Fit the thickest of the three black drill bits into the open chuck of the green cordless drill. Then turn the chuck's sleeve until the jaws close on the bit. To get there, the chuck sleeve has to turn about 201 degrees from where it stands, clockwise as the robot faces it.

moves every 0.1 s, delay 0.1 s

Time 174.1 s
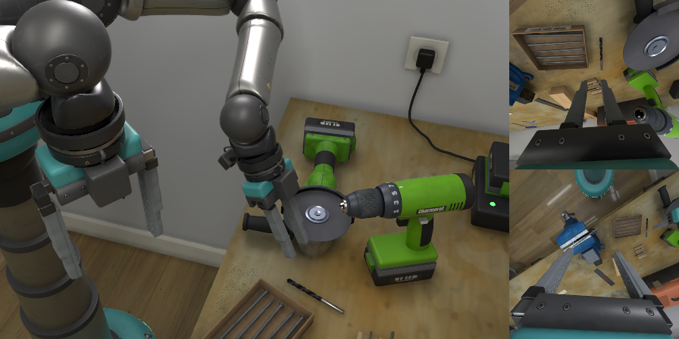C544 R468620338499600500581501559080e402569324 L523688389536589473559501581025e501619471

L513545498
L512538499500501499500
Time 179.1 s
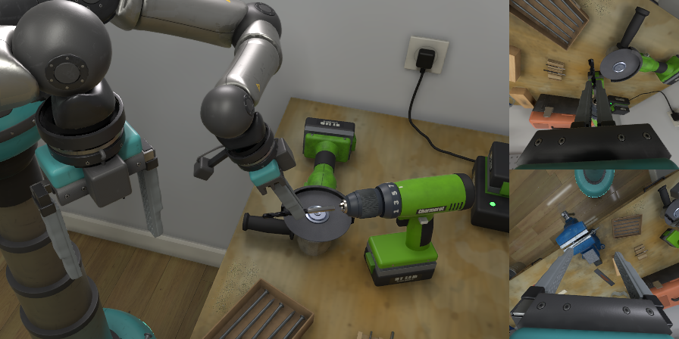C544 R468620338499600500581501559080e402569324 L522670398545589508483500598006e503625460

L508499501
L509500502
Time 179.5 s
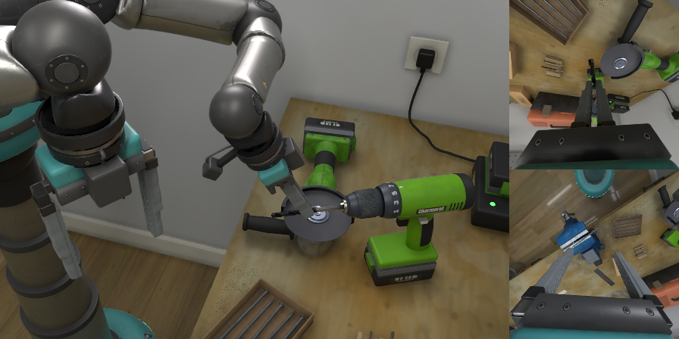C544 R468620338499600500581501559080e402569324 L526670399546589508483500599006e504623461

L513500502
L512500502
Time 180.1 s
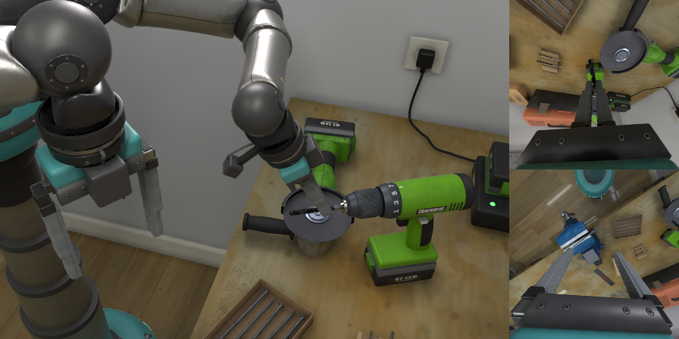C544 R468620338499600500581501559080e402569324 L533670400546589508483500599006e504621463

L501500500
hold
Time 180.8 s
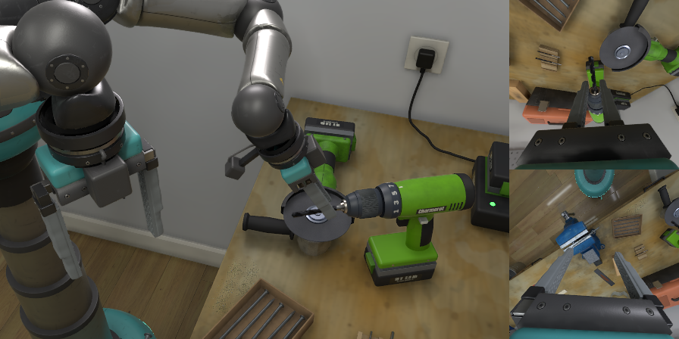C544 R468620338499600500581501559080e402569324 L534669400553585508483502599034e504621463

L502500500499500486540
L505500501498499483533
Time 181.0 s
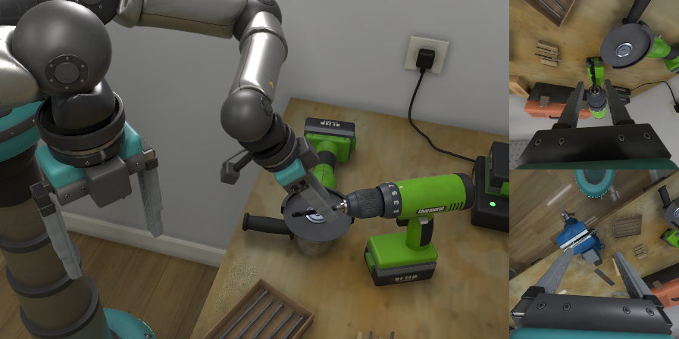C544 R468620338499600500581501559080e402569324 L534669400559580507483504598048e503622463

L506500501498499482500
L507500501498499482500
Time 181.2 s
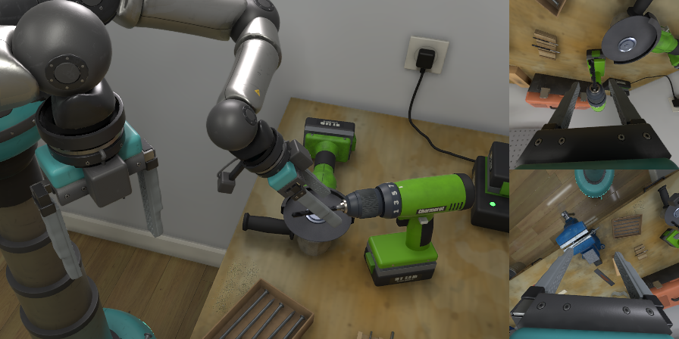C544 R468620338499600500581501559080e402569324 L536669400570571507483507598066e502624463

L508500501498499481500
L509500501499498481500
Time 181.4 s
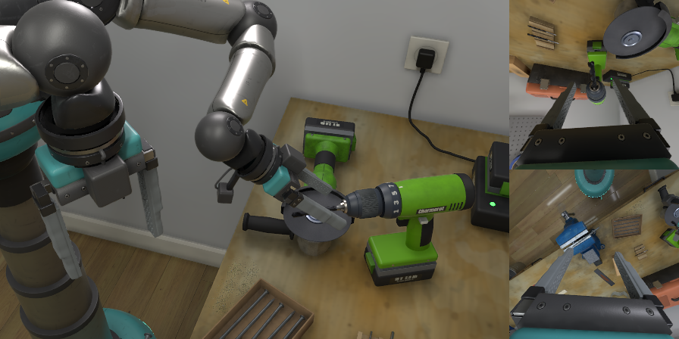C544 R468620338499600500581501559080e402569324 L538670401581558507483512598072e501627463

L510499501499498482500
L510499500498498482500
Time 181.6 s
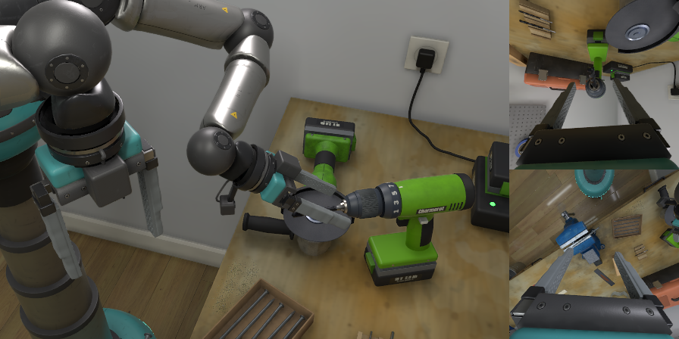C544 R468620338499600500581501559080e402569324 L540669401588547508483515597072e500630462

L509500501498497481500
L508500501498497481500
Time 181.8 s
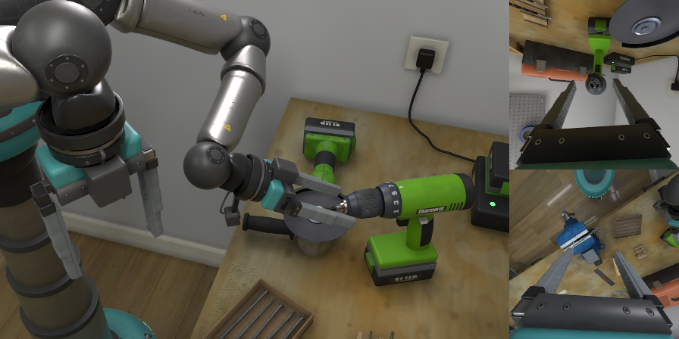C544 R468620338499600500581501559080e402569324 L541670401592537510483517597072e498634461

L508499501498497482500e495513491
L507499501499497482500e495512489
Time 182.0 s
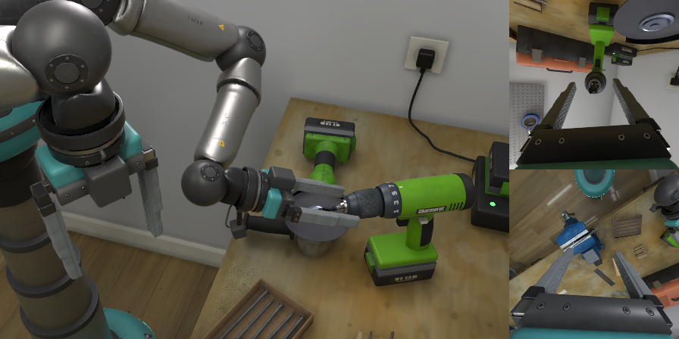C544 R468620338499600500581501559080e402569324 L544669401597521512483521596072e497637459

L505499500499497484500e493514489
L503500500498497486500e491515491
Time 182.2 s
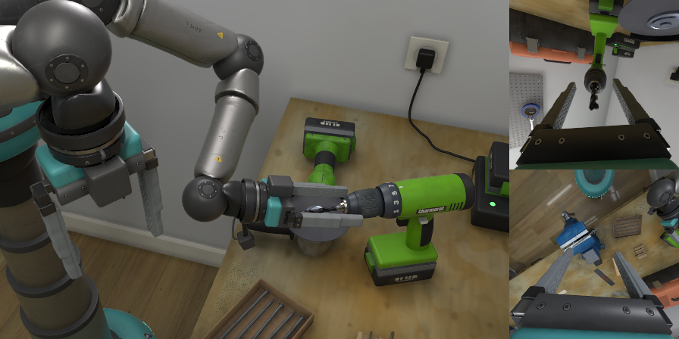C544 R468620338499600500581501559080e402569324 L544669401598512514484523596072e495640456

L502500500499498490500
L501500500500498493500e492511496
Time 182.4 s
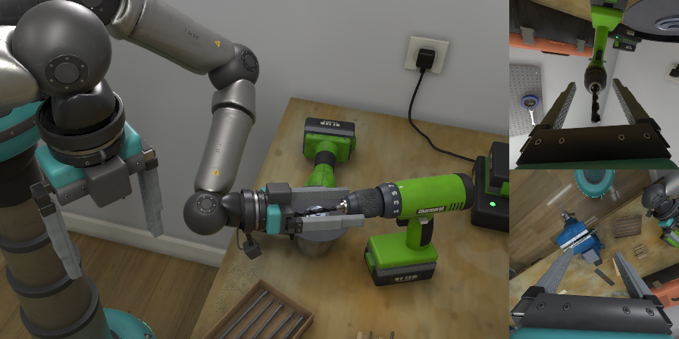C544 R468620338499600500581501559080e402569324 L545669402599504516484525595072e494643455

L500500500499499496500
hold
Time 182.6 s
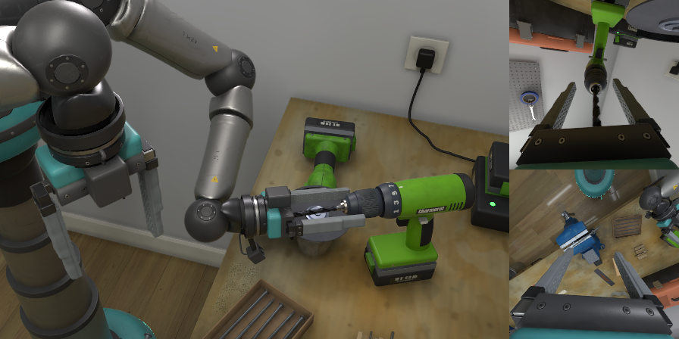C544 R468620338499600500581501559080e402569324 L545670402599500517484526595072e492645454

hold
hold
L501500501500500500460
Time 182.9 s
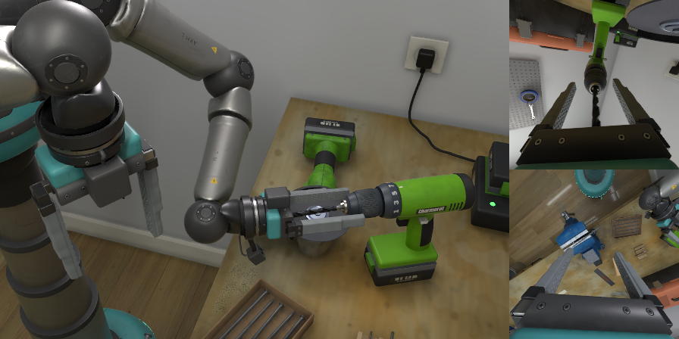C544 R468620338499600500581501559080e402569324 L545669402599500517484527595072e492644455

L502500502500500500460e497501503
L502500502500500500460
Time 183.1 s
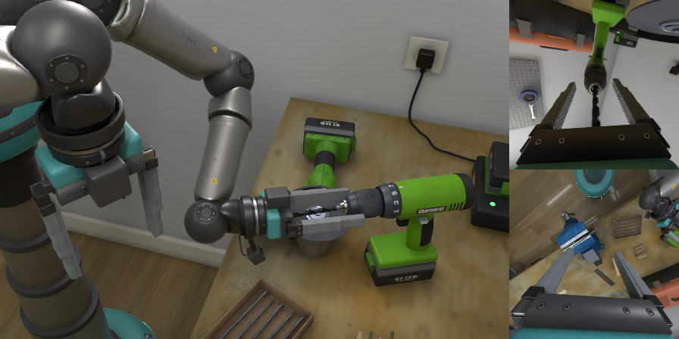C544 R468620338499600500581501559080e402569324 L545669402599500516484527595066e492645455

L501500501500500500460
L500500500500500500460
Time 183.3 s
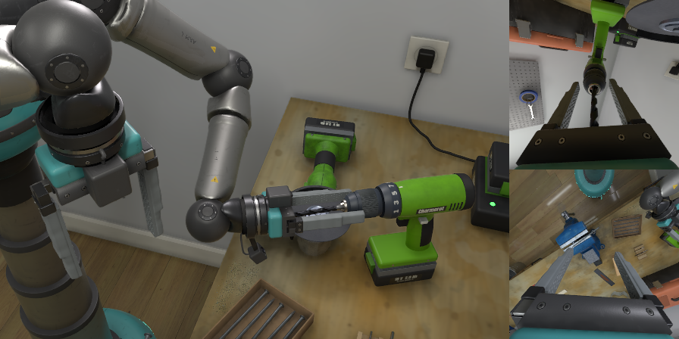C544 R468620338499600500581501559080e402569324 L545670402599500517484527595046e491645455

L500499500500500500460
L500499500500500500490
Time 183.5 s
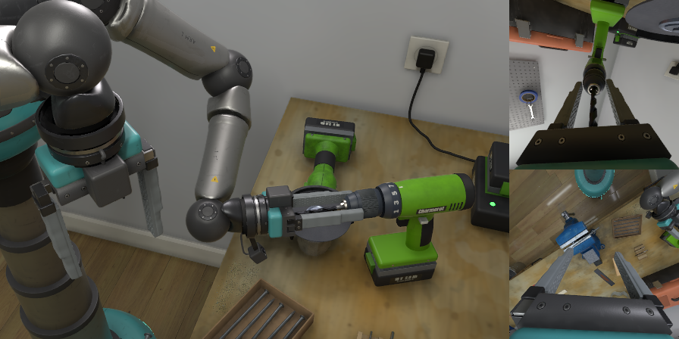C544 R468620338499600500581501559080e402569324 L545670402599500517484527595045e491645455

L500499500500500500490
L500499500500500500490
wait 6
L500499500511500501500e497503501
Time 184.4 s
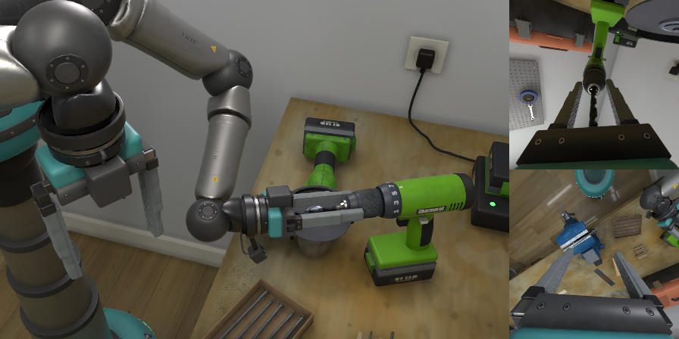C544 R468620338499600500581501559080e402569324 L545669402599500517484527595045e491645455

L500498499523500503500e493506502
L500498499534500504500e490509503
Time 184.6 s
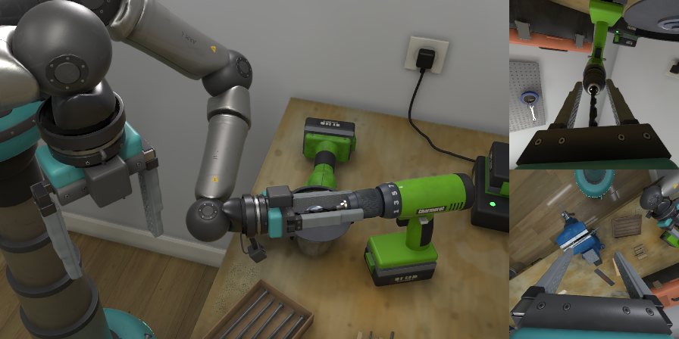C544 R468620338499600500581501559080e402569324 L545670402599501517483516597045e490646456

L500498499542500505500e489509503
L500498499547501505500e492506502
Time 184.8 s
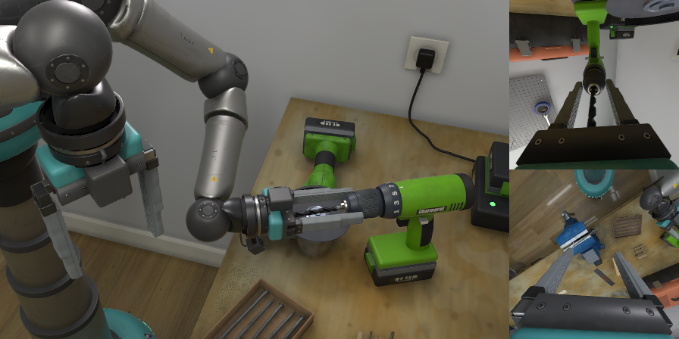C544 R468620338499600500581501559080e402569324 L545670402599501517483488598045e487648457

L500498499550501506500
L500499500551501506500e501500500
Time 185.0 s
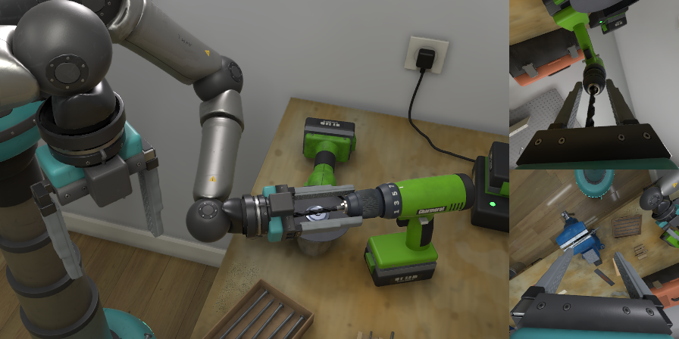C544 R468620338499600500581501559080e402569324 L545670402599501517485454587045e487648457

L500498500551500506500
L499499501551500506500e500500500
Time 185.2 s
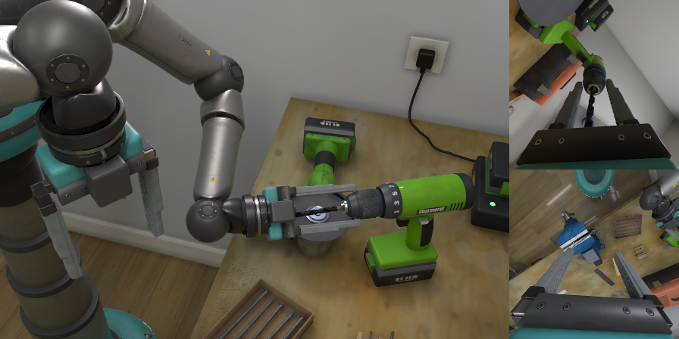C544 R468620338499600500581501559080e402569324 L545670402599501516490424564045e487648457

L500498501550500506500
L500498501550500506500e498501500
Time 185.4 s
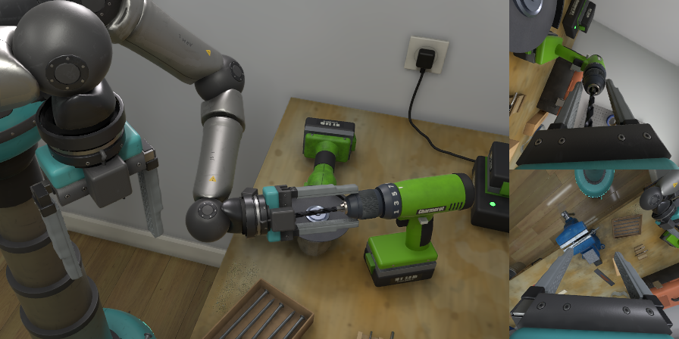C544 R468620338499600500581501559080e402569324 L545670402599502516496405532045e488648457

L501498501551500505500
L500498501552501504500e499501499
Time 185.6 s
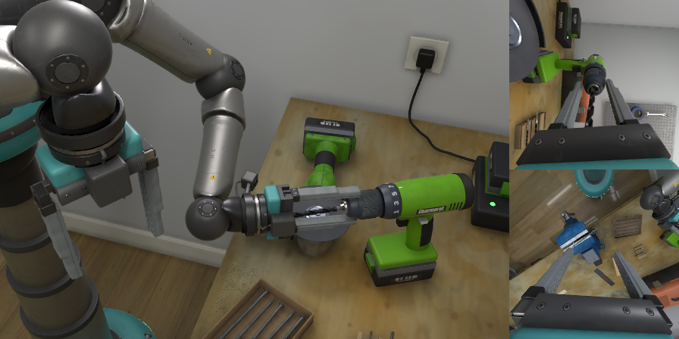C544 R468620338499600500581501559080e402569324 L545670402599503517505401487045e488648457

L501499500552501504500
L500499499551501504500e499502499
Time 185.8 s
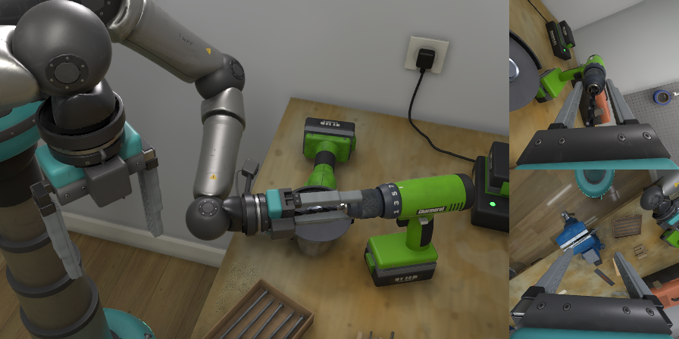C544 R468620338499600500581501559080e402569324 L545669403598502517510414451045e488647456

L500499499551501505500
L499499499551502506500e500500501
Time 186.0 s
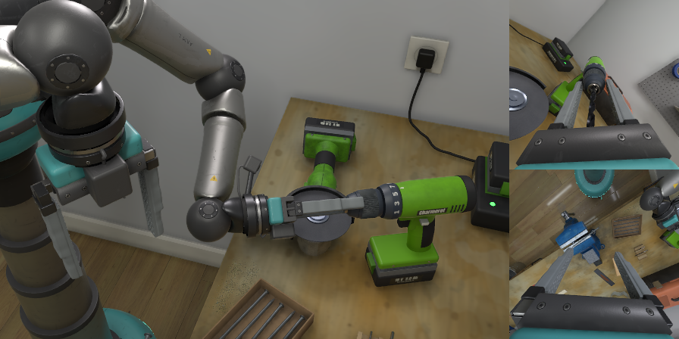C544 R468620338499600500581501559080e402569324 L545669403598501518514431429045e488648456

L499499499550502506500
L499499499544501506500e499500501
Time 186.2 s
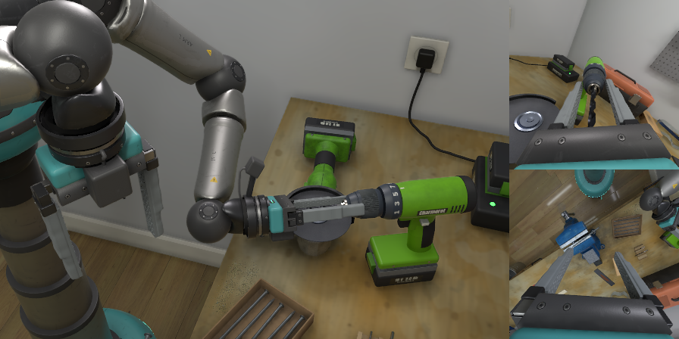C544 R468620338499600500581501559080e402569324 L545669403598500517516463409045e488647456

L499499499537501505500
L499499500528501504500
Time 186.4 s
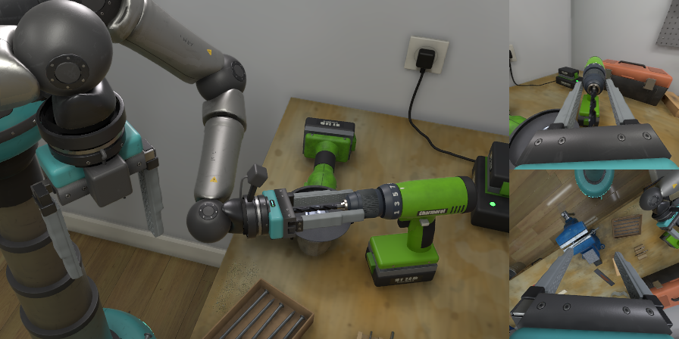C544 R468620338499600500581501559080e402569324 L545669402598500517517493402045e488648456

L499499499519501502500e500500501
L499499499512501501500
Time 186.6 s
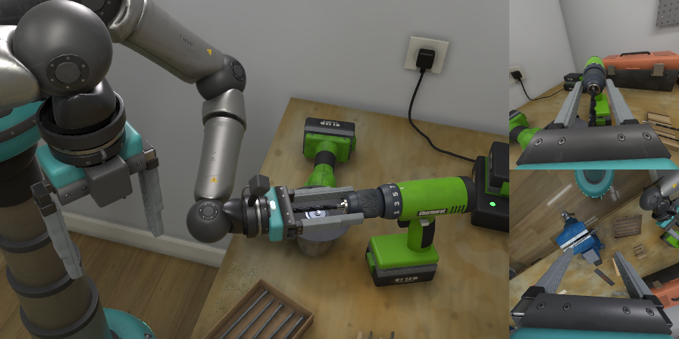C544 R468620338499600500581501559080e402569324 L545669402598500517517512402045e488647456

L499499500508501501500e496503503
hold
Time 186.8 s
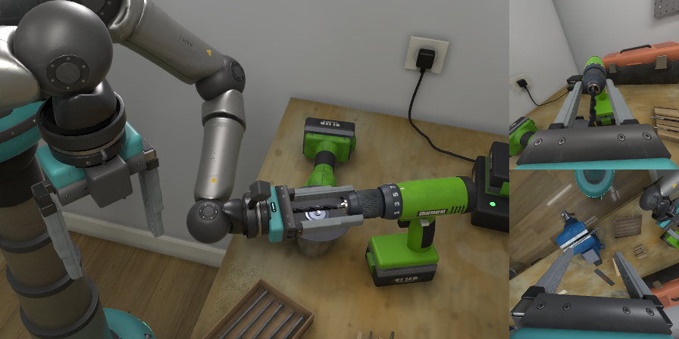C544 R468620338499600500581501559080e402569324 L545669402598500517517520403045e487648456

hold
L499499499501501500500
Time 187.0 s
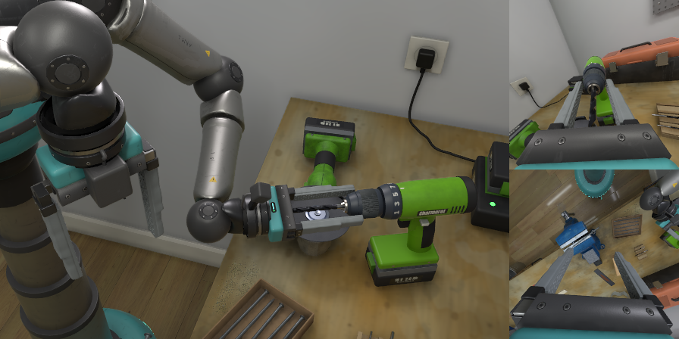C544 R468620338499600500581501559080e402569324 L546669402599500517517522404045e487648457

hold
L499499499501501500527
hold
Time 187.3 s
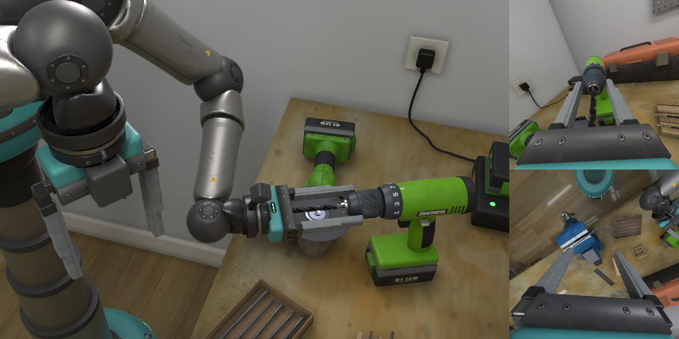C544 R468620338499600500581501559080e402569324 L546669402599500517517522404046e487648457

hold
hold
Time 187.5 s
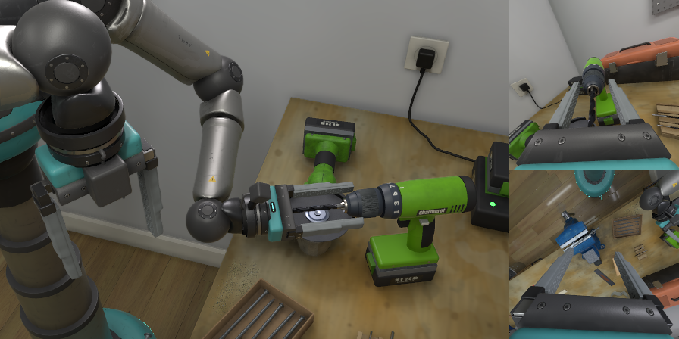C544 R467620338499600500581501559080e402569324 L545669402599500517516522404068e487648457

L500501501500500500500
hold
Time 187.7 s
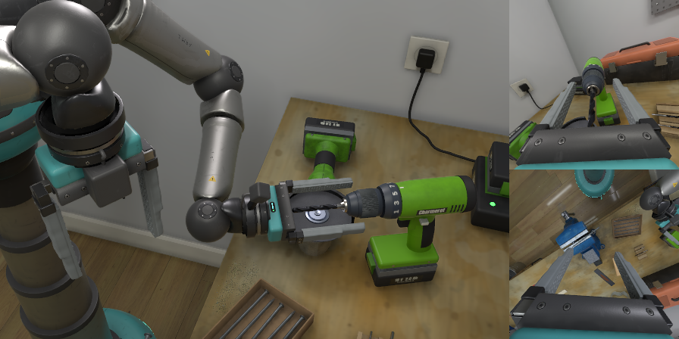C544 R468620338499600500581501559080e402569324 L545669402599500517516522404072e487648457

L498500500
L490500498e492506500
